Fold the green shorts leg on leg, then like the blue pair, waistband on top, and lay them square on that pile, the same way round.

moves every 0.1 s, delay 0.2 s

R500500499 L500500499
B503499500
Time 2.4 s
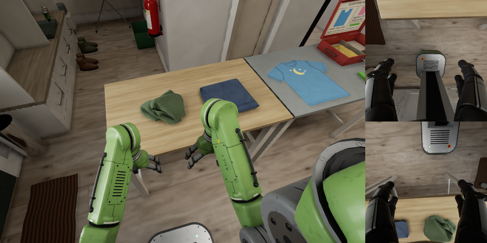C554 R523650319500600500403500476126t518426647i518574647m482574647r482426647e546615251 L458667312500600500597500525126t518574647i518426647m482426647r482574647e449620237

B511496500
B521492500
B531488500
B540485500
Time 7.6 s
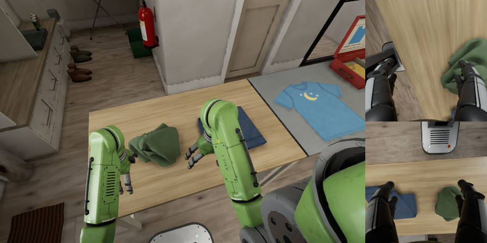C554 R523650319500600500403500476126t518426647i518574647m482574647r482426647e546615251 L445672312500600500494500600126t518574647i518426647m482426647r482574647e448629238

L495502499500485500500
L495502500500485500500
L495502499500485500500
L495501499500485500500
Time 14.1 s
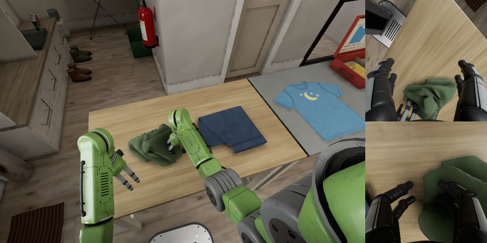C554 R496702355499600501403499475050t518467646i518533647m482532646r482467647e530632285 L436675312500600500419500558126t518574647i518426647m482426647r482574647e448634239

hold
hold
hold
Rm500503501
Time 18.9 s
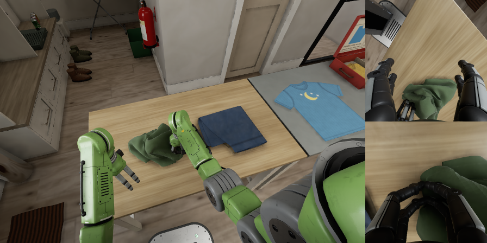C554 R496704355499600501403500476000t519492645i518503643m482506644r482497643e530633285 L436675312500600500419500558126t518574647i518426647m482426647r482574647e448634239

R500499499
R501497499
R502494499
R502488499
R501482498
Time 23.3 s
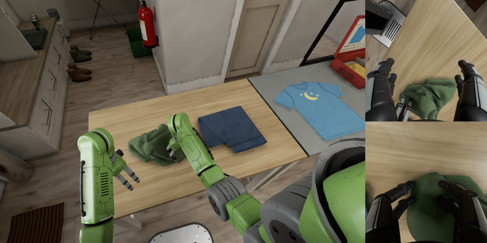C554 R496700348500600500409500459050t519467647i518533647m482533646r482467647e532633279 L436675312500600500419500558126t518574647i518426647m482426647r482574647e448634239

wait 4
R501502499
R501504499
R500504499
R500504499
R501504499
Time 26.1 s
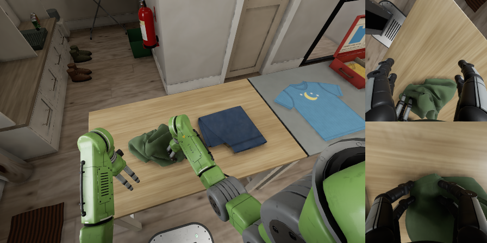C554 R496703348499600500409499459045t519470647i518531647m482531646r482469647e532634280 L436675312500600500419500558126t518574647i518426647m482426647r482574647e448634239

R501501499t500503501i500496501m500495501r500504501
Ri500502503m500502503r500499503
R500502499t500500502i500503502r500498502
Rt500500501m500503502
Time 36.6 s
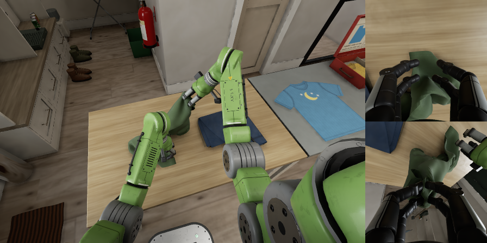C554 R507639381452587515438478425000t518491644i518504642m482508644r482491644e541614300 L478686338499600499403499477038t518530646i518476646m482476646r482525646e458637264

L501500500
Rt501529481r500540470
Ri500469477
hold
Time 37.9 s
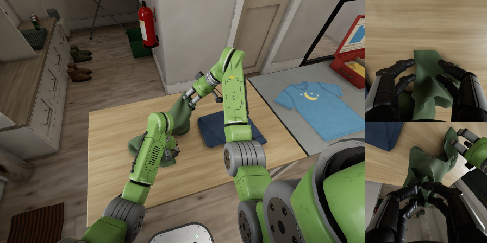C554 R507639381450586513441478423000t519489645i518500639m482508644r482492644e542614301 L480688339500600500404500472046t518531647i518469647m482469647r482531647e459637266

hold
hold
hold
hold
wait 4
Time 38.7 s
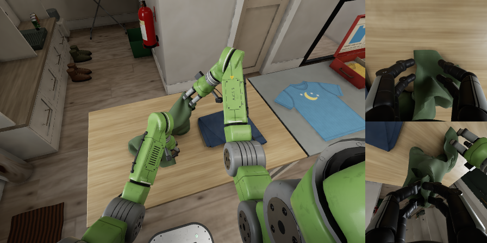C554 R507639381450586513441477423000t519488646i518500639m482508644r482492643e542614301 L480688339500600500404500472046t518531647i518469647m482469647r482531647e459637266

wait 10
Ri500470479
hold
hold
R499497498 L496497496
R499495498501500500500 L492496493500499500500
R498492497 L488494490
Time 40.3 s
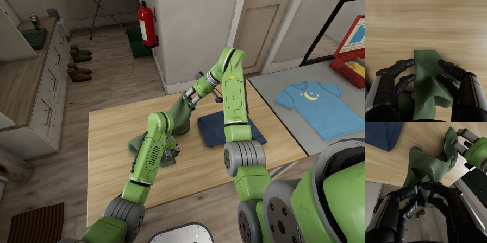C554 R507639381450586513441477423000t519488646i518500639m482508644r482492643e542614301 L480688339500600500404500472046t518531647i518469647m482469647r482531647e459637266

R497489496502500501500 L484492487500499500500
R497485496 L480492485
R497484496502500500500 L478492485500498500500
R497483496502500500500 L477491487
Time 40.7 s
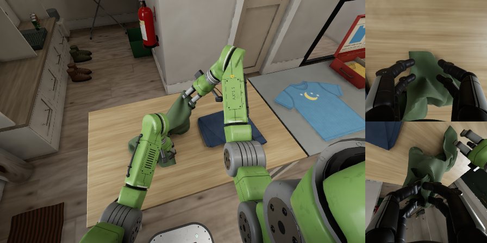C554 R507636380450585515441478423000t519488646i518500639m482508644r482492643e542614300 L475685336500600500404500471046t518531647i518469647m482469647r482531647e456638262

R498482496502501501500 L477492489499498500500
R499479496503501501500 L477493491499498501500
R500478496504501501500 L476493492499497501500
R500476496504501501500 L476493493500497500500
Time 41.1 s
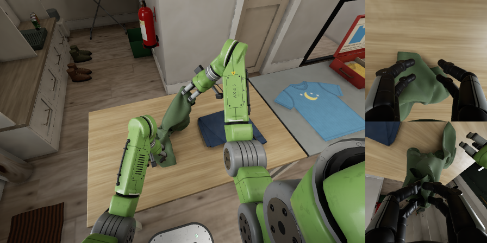C554 R506629379449584517440480422000t519488646i518500639m482508644r482492643e542612300 L466682331501600501405501469046t518531647i518469647m482469647r482531647e453639257

R500475495504501500500 L475494492500497500500
R500473495504501500500 L475494492500497501500
R499472495504501501500 L475494493500496501500
R500472496504501501500 L477495493499497500500
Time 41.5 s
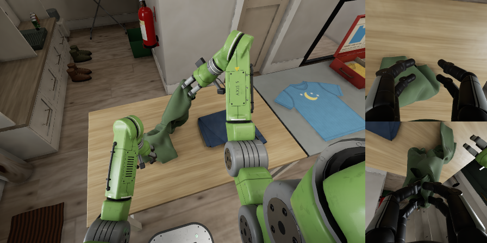C554 R506619378449583523439484422000t519488646i518500639m482508644r482492643e542610299 L455679327501600500406501465046t518531647i518469647m482469647r482531647e450639253

R500475496504500500500 L480495494499497500500
R501479497503500500500 L485497495
R501484497 L489498497500499501500
R500491498501500501500 L494498498
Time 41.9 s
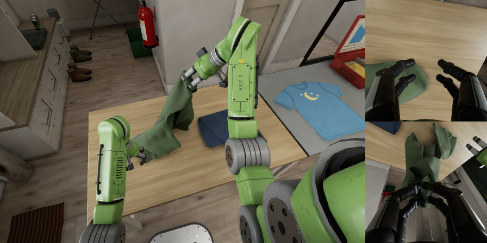C554 R506608377449581529438489422000t519488646i518500639m482508644r482492644e542606300 L445677325501600500408500460046t518531647i518469647m482469647r482531647e448638252

hold
hold
hold
hold
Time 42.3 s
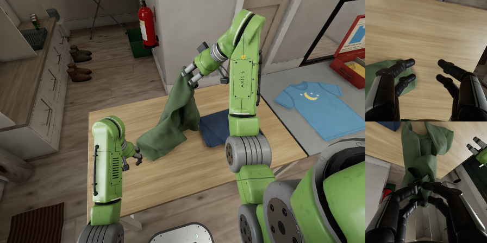C554 R506604377449580530438489422000t519488646i518500639m482508644r482492644e542605300 L442676324500600500409500459046t518531647i518469647m482469647r482531647e447638251

hold
L501500499
hold
hold
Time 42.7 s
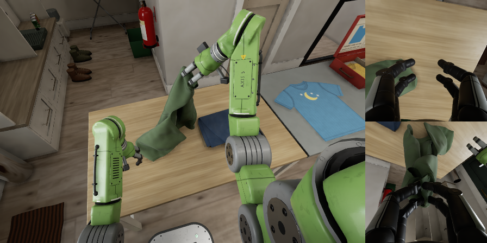C554 R506604377449580530438489422000t519488646i518500639m482508644r482492644e542605300 L442676324500600500409500459046t518531647i518469647m482469647r482531647e447638251

hold
hold
hold
hold
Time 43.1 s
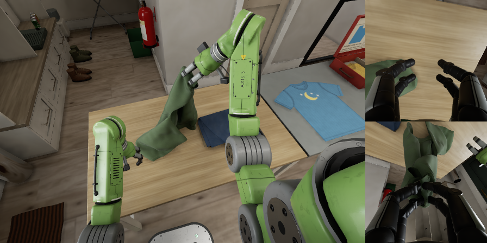C554 R506604377449580530438489422000t519488646i518500639m482508644r482492644e542605300 L442677324500600500409500459046t518531647i518469647m482469647r482531647e447638251

hold
hold
hold
hold
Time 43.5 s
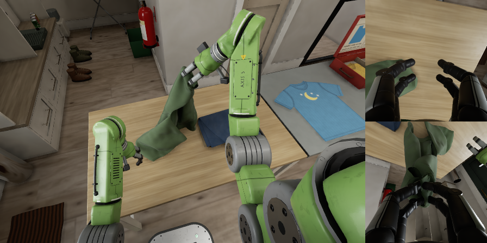C554 R506604377449580530438489422000t519488646i518500639m482508644r482492644e542605300 L442677324500600500409500459046t518531647i518469647m482469647r482531647e447638251

hold
hold
hold
hold
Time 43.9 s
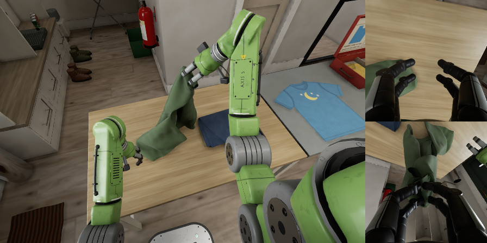C554 R506604377449580530438489422000t519488646i518500639m482508644r482492644e542605300 L442677324500600500409500459046t518531647i518469647m482469647r482531647e447638251

hold
hold
hold
hold
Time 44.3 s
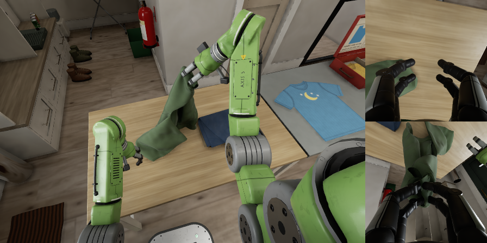C554 R506604377449580530438489422000t519488646i518500639m482508644r482492644e542605300 L442677324500600500409500459046t518531647i518469647m482469647r482531647e447638251

hold
hold
hold
hold
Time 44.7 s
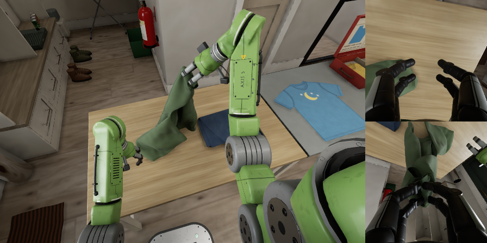C554 R506604377449580530438489422000t519488646i518500639m482508644r482492644e542605300 L442677324500600500409500459046t518531647i518469647m482469647r482531647e447638251

hold
hold
hold
hold
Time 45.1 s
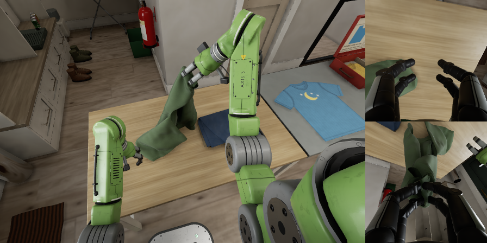C554 R506604377449580530438489422000t519488646i518500639m482508644r482492644e542605300 L442677324500600500409500459046t518531647i518469647m482469647r482531647e447638251

hold
hold
hold
hold
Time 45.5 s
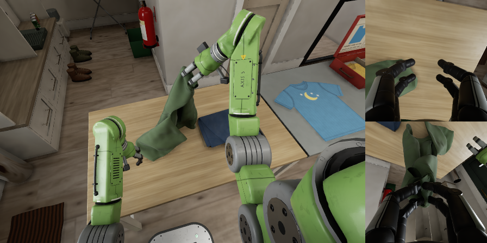C554 R506604377449580530438489422000t519488646i518500639m482508644r482492644e542605300 L442677324500600500409500459046t518531647i518469647m482469647r482531647e447638251

hold
hold
hold
hold
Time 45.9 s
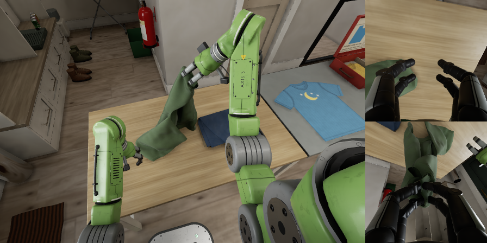C554 R506604377449580530438489422000t519488646i518500639m482508644r482492644e542605300 L442677324500600500409500459046t518531647i518469647m482469647r482531647e447638251

hold
L505499504500499500500t500502500i500498500m500498500r500502500
L511500509500498500500
L517502515501497500500i500498500m500498500
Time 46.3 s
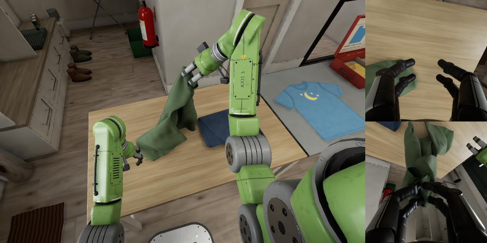C554 R506604377449580530438489422000t519488646i518500639m482508644r482492644e542605300 L443677325500600500409500459046t518531647i518469647m482469647r482531647e447638251

L521503520501496499500
L523505522500495500500
R501498498 L523508522500495500500
L522511521501495499500
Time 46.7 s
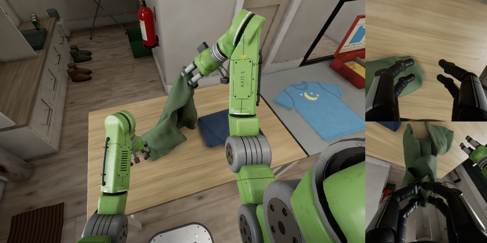C554 R506604377449580530438489422000t519488646i518500639m482508644r482492644e542605300 L450678332500600500411500454050t518533647i518468647m482468647r482532647e449638257

L519512518501495499500
L516514515501494500500
L513516513501495500500
L510518511501496499500
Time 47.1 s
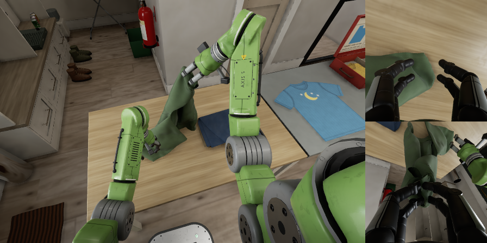C554 R506604377449580530438489422000t519488646i518500639m482508644r482492644e542605300 L459683341500600499415499447050t518533647i518467647m482467647r482533647e452637266

L508521509
L506524506
L504524504
L502520502
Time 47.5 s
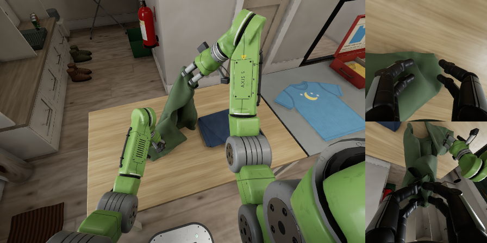C554 R506604377449580530438489422000t519488646i518500639m482508644r482492644e542605300 L464692347500600499418500443050t518533647i518467647m482467647r482533647e454636270

L501515500
L500509499501500500500
hold
hold
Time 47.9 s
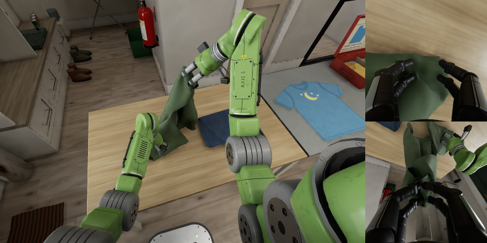C554 R506604377449580530438489422000t519488646i518500639m482508644r482492644e542605300 L465700348500600499418500443050t518533647i518467647m482467647r482533647e454636271

hold
hold
hold
hold
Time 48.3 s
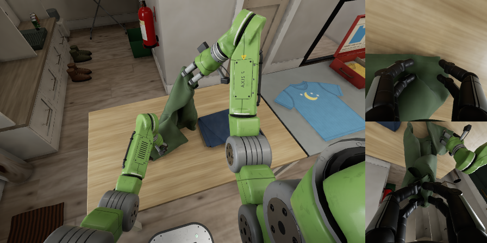C554 R506604377449580530438489422000t519488646i518500639m482508644r482492644e542605300 L465701348500600500418500443050t518533647i518467647m482467647r482533647e454637271

hold
Lm500499500
L499501499
L499503499
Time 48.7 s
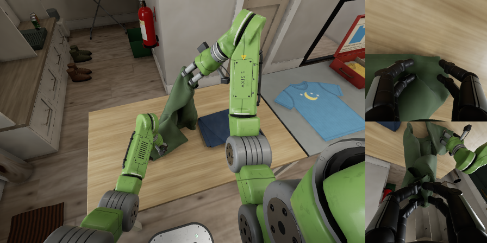C554 R506604377449580530438489422000t519488646i518500639m482508644r482492644e542605300 L465701348500600500418500443050t518533647i518467647m482467647r482533647e454637271

L499504498
L500504498
L500504499
L500504499m500501500
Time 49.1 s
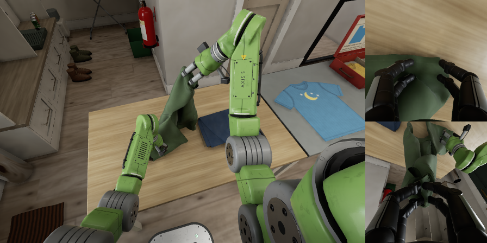C554 R506604377449580530438489422000t519488646i518500639m482508644r482492644e542605300 L465702348500600500418500443050t518533647i518467647m482466647r482533647e454637271

L499504499
L499504499
L500499499
L499499498
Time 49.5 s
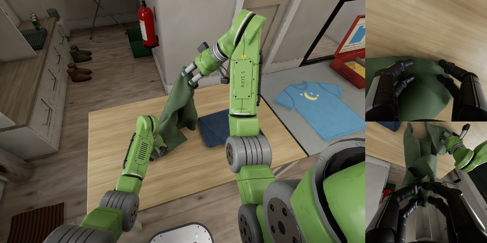C554 R506604377449580530438489422000t519488646i518500639m482508644r482492644e541605300 L465704348500600500418501443050t518533647i518467647m482467646r482533647e454637271

L499500499
hold
hold
Lr500501500
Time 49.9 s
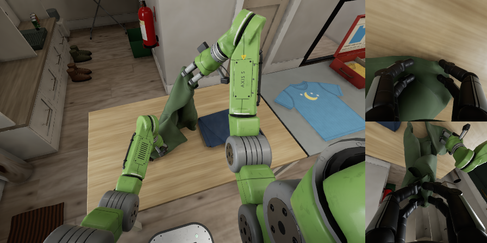C554 R506604377449580530438489422000t519488646i518500639m482508644r482492644e542605300 L465703348500600500418500443050t518533647i518467647m482467646r482533647e454637271

hold
hold
hold
hold
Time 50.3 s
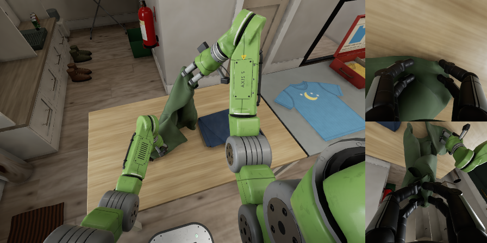C554 R506604377449580530438489422000t519488646i518500639m482508644r482492644e542605300 L465703348500600500418500443050t518533647i518467647m482467646r482533647e454637271

hold
hold
hold
hold
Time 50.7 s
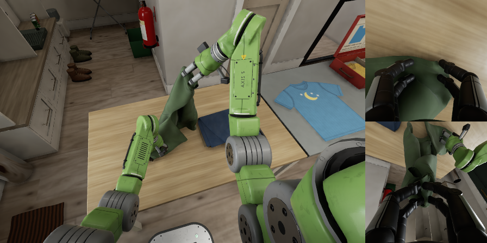C554 R506604377449580530438489422000t519488646i518500639m482508644r482492644e542605300 L465703348500600500418500443050t518533647i518467647m482467646r482533646e454637271

hold
L499501499
hold
L499502498
Lt500498500i500502500m500502500r500498500
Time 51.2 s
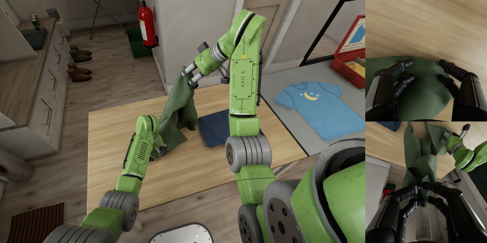C554 R506604377449580530438489422000t519488646i518500639m482508644r482492644e542605300 L465703348500600500418500443050t518533647i518467647m482467646r482533646e454637271

Lt500494499i500509498m500509499r500491499
Lt500486497i500520495m500520496r500480496
L499503499t500481495i500526492m500527492r500474492
Lt500488497i500516496m500518495r500483495
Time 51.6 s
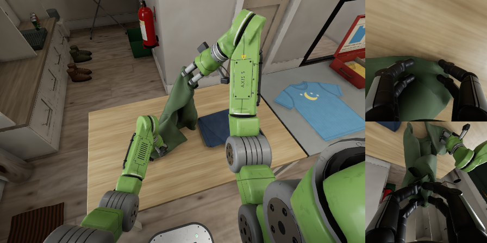C554 R506604377449580530438489422000t519488646i518500639m482508644r482492644e541605300 L465704348500600501418501443045t518531646i518470646m482468646r482531646e454637271

Lt500495500i500505500m500507499r500494499
L500500498t500500502i500497503m500499502r500501502
L500501498t500502502i500496503m500498503r500502503
L500502498i500496503m500498503
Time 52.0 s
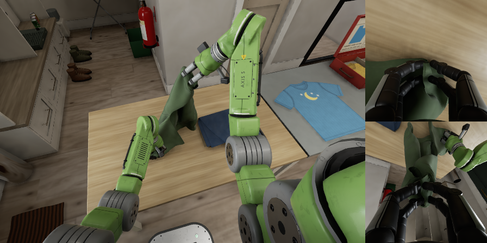C554 R506604377449580530438489422000t519488646i518500639m482508644r482492644e542605300 L465704348500600500418500443007t518514643i518491641m482488642r482512642e454637271

Lt500501501m500498502r500503502
L499503498t500501501i500497502m500497502r500503502
Lr500503502
L500504498i500497501r500503502
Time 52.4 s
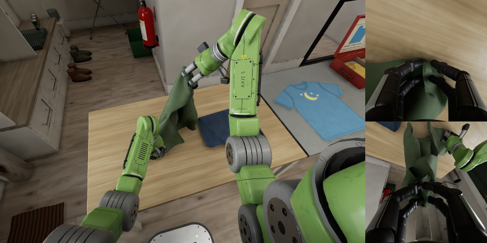C554 R506604377449580530438489422000t519488646i518500639m482508644r482492644e541605300 L465704348500600501418500443013t518516645i518487644m482487644r482513644e454637272

Lm500497502
L499504498r500503502
L499503498t500503501i500495502m500495502r500505502
Lt500507501i500490502m500490502r500510502
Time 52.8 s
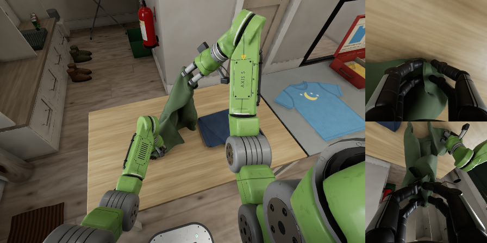C554 R506604377449580530438489422000t519488646i518500639m482508644r482492644e541605301 L465704349500600501418501443014t518517646i518487645m482486645r482514644e454637272

Lt500510501i500487502m500487502r500513502
Lt500508500i500487501m500487501r500514502
L499503497i500488501m500489501r500513502
Lt500502500i500490501m500491501r500512502
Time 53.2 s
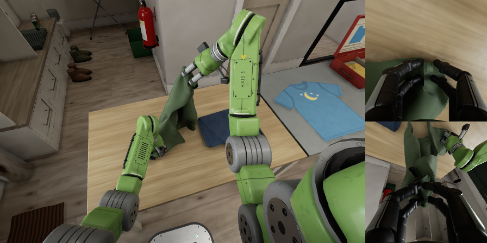C554 R506604377449580530438489422000t519488646i518500639m482508644r482492644e541605300 L465704349500600501418501443027t518523647i518481646m482481646r482518645e454637272

Li500492501m500493501r500511502
Lt500498500i500498501m500498501r500505502
Lt500493498i500509498m500509498r500493499
L500503497t500485495i500522493m500522493r500479494
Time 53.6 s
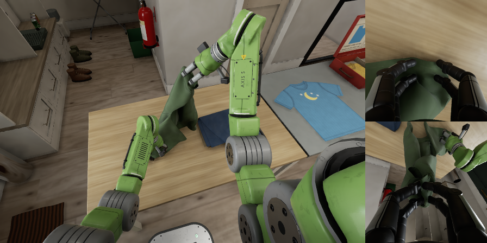C554 R506604377449580530438489422000t519488646i518500639m482508644r482492644e541605300 L465704349500600501418501443041t518528647i518471646m482472646r482526645e454637272

Lt500478491i500533487m500533487r500468487
Lt500483494i500525490m500525490r500475490
Lt500492499i500510498m500512497r500487496
L499500499t500499502i500500502m500505500r500495500
